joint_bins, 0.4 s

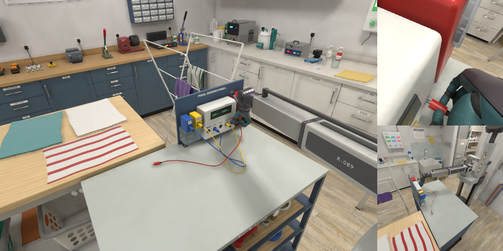R joints 11 86 255 -9 -67 88, 853 -159 66, 33 42 -85, 5 -90 -43, 0, tips 19 36 104, 19 58 103, 7 32 70, -8 28 63, -17 31 56. Torso joints 710. Base. Camera 87 557 708, 74 -41 -53, -51 -86 -4

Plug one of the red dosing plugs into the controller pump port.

127 128 134 128 128 129 0 128 129 127 128 128 128 128 128 128 128 128 128 128 128 128 128 128 128 128
